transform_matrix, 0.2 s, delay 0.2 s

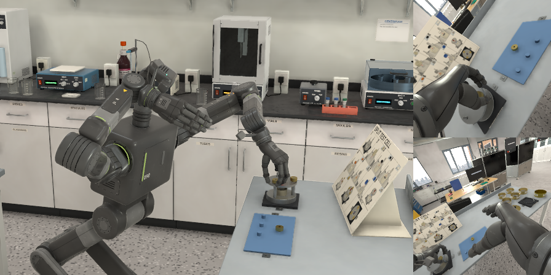R 369 -141 372, 52 63 -58, 82 -56 12, 96, tips 15 -12 123, 21 106 124, 4 106 125, -13 107 122, -28 104 102. L 501 160 98, 0 0 -100, -98 17 0, 28, tips 15 -25 125, 24 -68 125, 7 -68 125, -10 -40 66, -21 -39 59. Base. Camera 1180 -1576 819, -46 84 -29, 88 48 1
right matrix: 0.245 0.820 0.518 0.369 0.538 -0.559 0.631 -0.141 0.807 0.124 -0.578 0.372; gripper: 0.096; thumb: 0.015 -0.012 0.123; index: 0.021 0.106 0.124; middle: 0.004 0.106 0.125; ring: -0.013 0.107 0.122; little: -0.028 0.104 0.102
left matrix: -0.173 -0.985 0.000 0.501 -0.985 0.173 0.000 0.160 0.000 0.000 -1.000 0.098; gripper: 0.028; thumb: 0.015 -0.025 0.125; index: 0.024 -0.068 0.125; middle: 0.007 -0.068 0.125; ring: -0.010 -0.040 0.066; little: -0.021 -0.039 0.059
base: 0.000 0.000 0.000

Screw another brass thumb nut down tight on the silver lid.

right matrix: 0.244 0.820 0.518 0.369 0.538 -0.559 0.631 -0.139 0.807 0.125 -0.578 0.373
left matrix: -0.173 -0.985 0.001 0.499 -0.985 0.173 -0.004 0.183 0.004 -0.002 -1.000 0.097; gripper: 0.019; thumb: 0.015 -0.027 0.125; index: 0.024 -0.061 0.125; middle: 0.007 -0.061 0.125
